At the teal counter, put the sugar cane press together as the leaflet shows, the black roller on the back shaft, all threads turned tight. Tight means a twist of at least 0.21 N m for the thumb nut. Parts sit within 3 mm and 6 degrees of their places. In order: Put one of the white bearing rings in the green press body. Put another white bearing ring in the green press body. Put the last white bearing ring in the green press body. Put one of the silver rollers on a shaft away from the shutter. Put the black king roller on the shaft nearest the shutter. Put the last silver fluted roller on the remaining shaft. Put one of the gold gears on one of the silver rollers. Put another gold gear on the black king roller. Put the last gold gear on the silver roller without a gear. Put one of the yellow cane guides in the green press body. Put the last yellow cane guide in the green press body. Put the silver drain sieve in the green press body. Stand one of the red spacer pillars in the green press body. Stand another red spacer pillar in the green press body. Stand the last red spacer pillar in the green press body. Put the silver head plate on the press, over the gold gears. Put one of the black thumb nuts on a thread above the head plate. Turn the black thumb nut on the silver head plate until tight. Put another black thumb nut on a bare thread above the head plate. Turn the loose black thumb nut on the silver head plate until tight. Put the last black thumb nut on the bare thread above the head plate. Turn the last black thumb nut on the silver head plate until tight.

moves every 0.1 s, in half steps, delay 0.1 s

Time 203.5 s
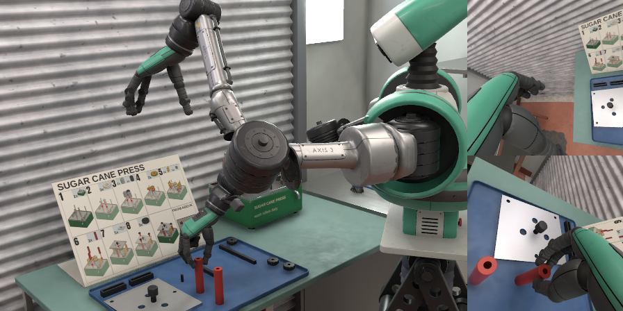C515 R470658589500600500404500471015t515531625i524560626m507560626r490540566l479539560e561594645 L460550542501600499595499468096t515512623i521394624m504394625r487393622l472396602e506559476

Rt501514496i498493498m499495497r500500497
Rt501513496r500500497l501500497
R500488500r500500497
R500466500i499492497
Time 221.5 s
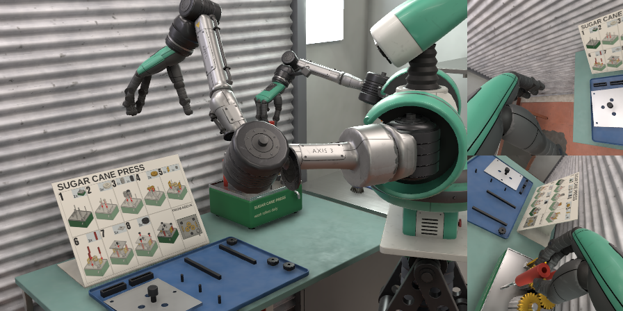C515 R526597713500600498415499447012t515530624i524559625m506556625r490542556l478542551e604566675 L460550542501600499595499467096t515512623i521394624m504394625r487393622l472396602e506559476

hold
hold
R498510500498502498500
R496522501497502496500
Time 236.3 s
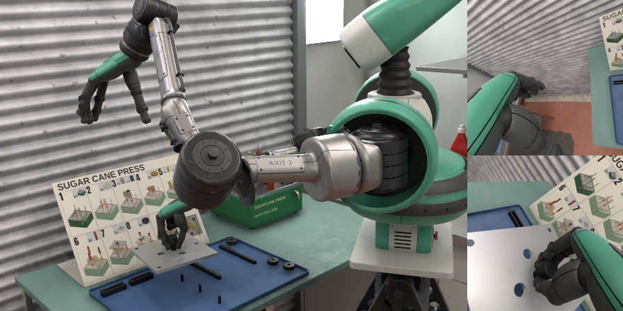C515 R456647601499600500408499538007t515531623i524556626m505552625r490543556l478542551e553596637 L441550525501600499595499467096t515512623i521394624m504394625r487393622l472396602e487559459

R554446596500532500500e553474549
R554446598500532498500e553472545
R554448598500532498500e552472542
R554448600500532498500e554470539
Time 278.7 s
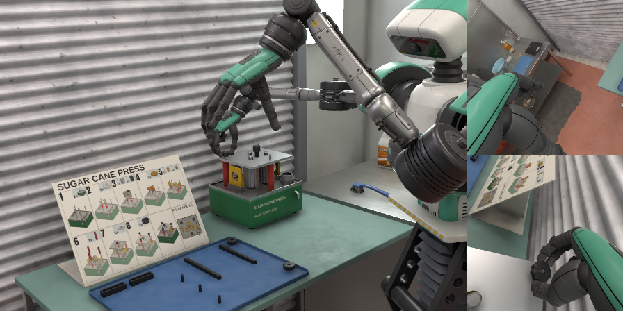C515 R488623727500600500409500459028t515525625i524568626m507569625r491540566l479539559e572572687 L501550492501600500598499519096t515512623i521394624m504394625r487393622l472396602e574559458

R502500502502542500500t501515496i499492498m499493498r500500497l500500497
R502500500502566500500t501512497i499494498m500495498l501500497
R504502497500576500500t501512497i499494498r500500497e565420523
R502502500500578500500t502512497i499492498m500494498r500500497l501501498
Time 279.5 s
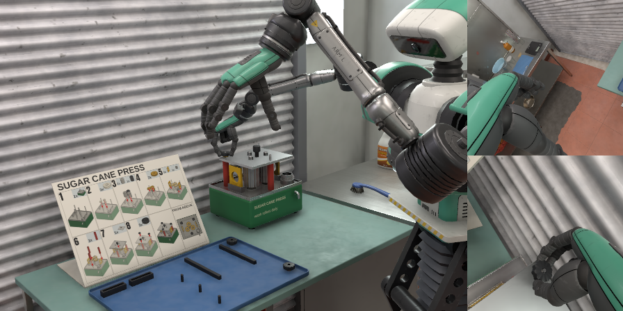C515 R488623727500600500412500548025t514528624i524567625m506568625r491540559l479540554e588553692 L501550492501600500598499519096t515512623i521394624m504394625r487393622l472396602e574559458

R500502500500588500500
R500502500502602500500r500501498l500501498
R500500502502610500500
R501500504502614500500
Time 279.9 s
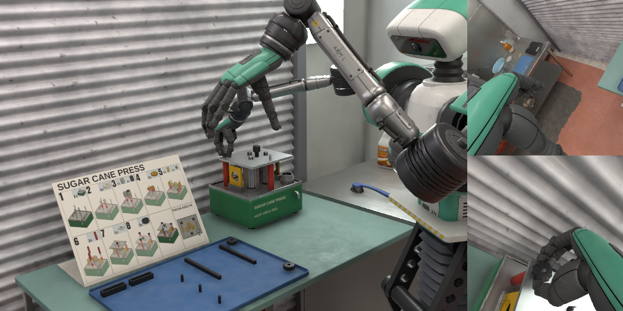C515 R488623727500600500461500592025t515527624i524567625m506567624r491540557l479541552e582564691 L501550492501600500598499519096t515512623i521394624m504394625r487393622l472396602e574559458

R501502504502616500500m500493498r499502499l500501499
R500500500502614498500t502515497i498493498m500495499r499501500
R499500496502582498500t501507499i499497500m500499500
R499500496502538498500t500501500i500501500m500501500r501499500l500499501
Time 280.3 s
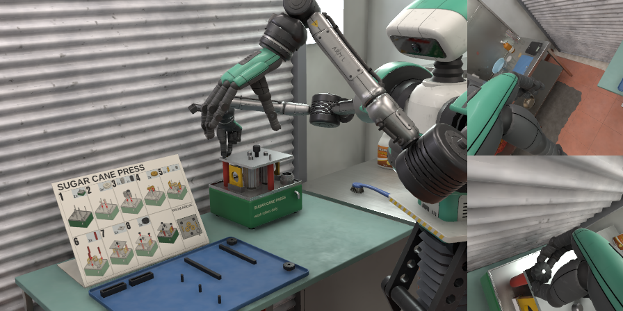C515 R488623727499600500531500595025t515526624i524566626m506567625r490542556l478542551e563582679 L501550492501600500598499519096t515512623i521394624m504394625r487393622l472396602e574559458

R502500502502480498500t500499500i501501500m500501500r501499500
R505502503502428500500t501498500i500502500m500501500e579476557
R505500503500398500500t500498500i500502500m500502500
R504498501500388500500t500498500
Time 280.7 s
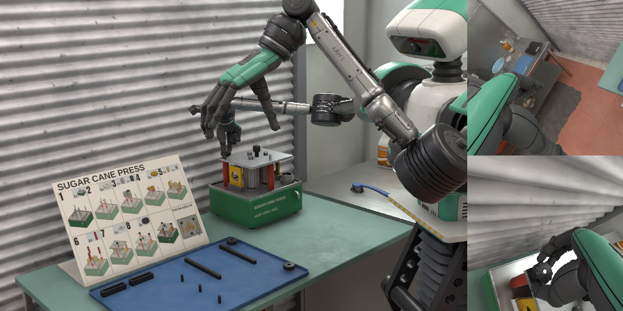C515 R488624727500600501496499600030t516523624i524568626m506568625r491541557l478541552e574577686 L501550492501600500598499519096t515512623i521394624m504394625r487393622l472396602e574559458

R499496496498384498500m500501500e580350539
R499498492498384498500
R500498498498398500500
R500496502498412502500m500499499
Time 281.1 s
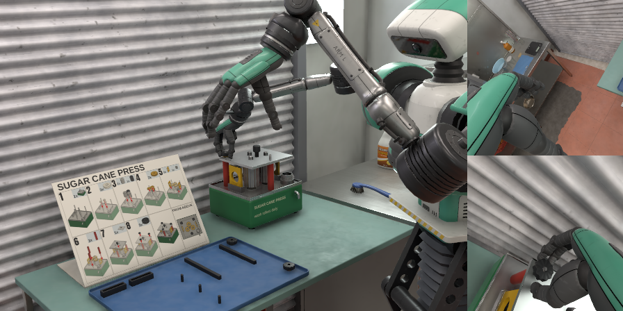C515 R488624726502600501427501568033t516523624i524571626m505570625r491541557l478541552e586552691 L501550492501600500598499519096t515512623i521394624m504394625r487393622l472396602e574559458

R498496502498422502500
R499496504498424502500
R500496502498424502500t500501500
R500496500498424502500t500502500i500498500m501502501r500499504l501499504
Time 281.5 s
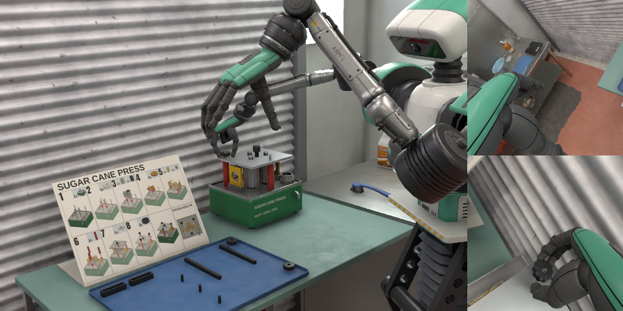C515 R488623727501600501404501528032t515522624i524570626m505569624r491541557l478541552e587553691 L501550492501600500598499519096t515512623i521394624m504394625r487393622l472396602e573559458

R498496498500422502500t500505500r499500510l501498508
R498496500500422502500t500505500r499500509
R498498502502424502500t500505500
R500502500500446500500t500502499i499497499m500499500
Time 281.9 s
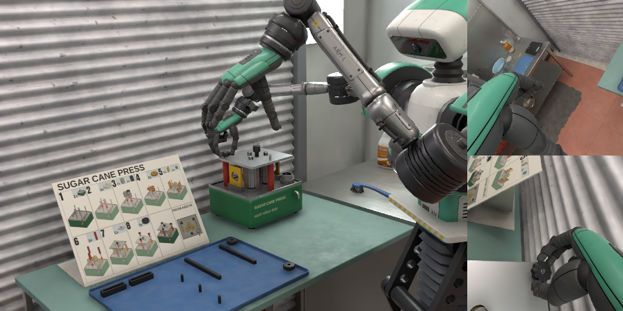C515 R488622727499600501405500469029t516526625i524569626m506571625r490540566l479539559e577569689 L501550492501600500598499519096t515512623i521394624m504394625r487393622l472396602e574559458

Rt500508498i499493498m500496499r500500499l500501499
R502500500502520498500t501515496i499491498m500493498r500500497l501500497
R502500502502554498500t501518495i499492498m500493498
R504500497500572500500t501516496m500496499r500500497l501500497
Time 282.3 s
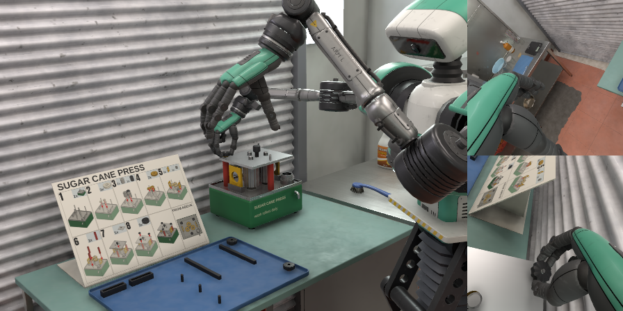C515 R488623727501600501403501475025t515528624i524567625m506567624r490540564l479539557e579568690 L501550492501600500598499519096t515512623i521394624m504394625r487393622l472396602e573559458

R502502498500578500500t502515496i498491498r500500497l501500497e556422516
R502502500500580500500
R500502500500580500500m500494498r500500497l500500498
R500504500500578500500r500501497l500500498
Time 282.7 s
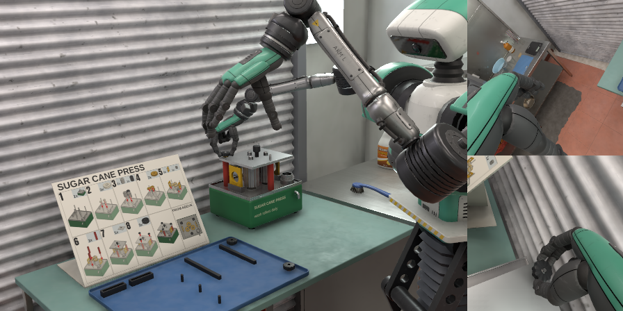C515 R488623727501600500404500529024t514528624i524568626m506568624r490540561l479539554e588555692 L501550492501600500598499519096t515512623i521394624m504394625r487393622l472396602e574559458

R500504498500578500500
R500504500500580500500t503514496r500501498l500501498
R500504500502592500500
R500502500502606500500
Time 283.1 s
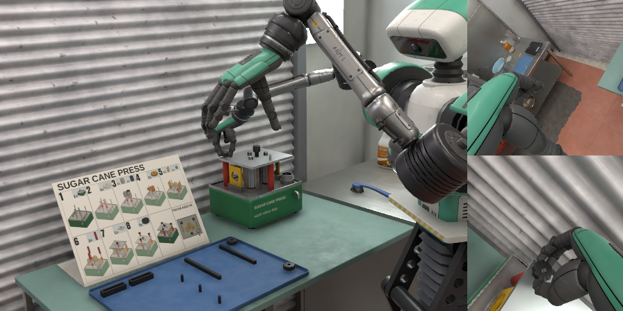C515 R488623726500600500428500570024t515528624i524567626m506568624r490541558l479540552e587552691 L501550492501600500598499519096t515512623i521394624m504394625r487393622l472396602e573559458

R499502504502614500500t503514496r500501498l500501499e440638482
R501502506500616500500
R500502502500614498500
R500502500500604498500t501512497i499494498m500498499
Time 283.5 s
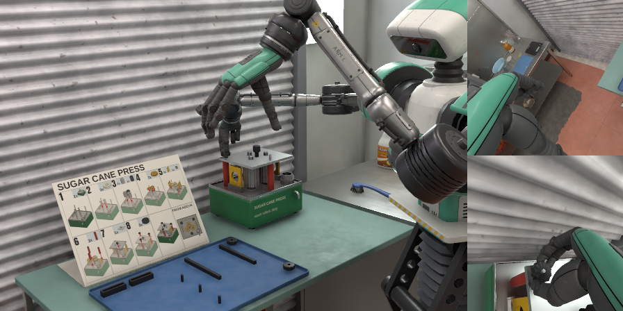C515 R488623727498600500508500600025t516526624i524566625m506566624r490542556l478541551e571579684 L501550491501600500598499519096t515512623i521394624m504394625r487393622l472396602e574559458

R499500496501566496500t500504499i500499500m500501500r500500501
Rt501500500i500501500m500501500
Rt501499500i500502500m500501500
Rt501498500i500502500m500501500
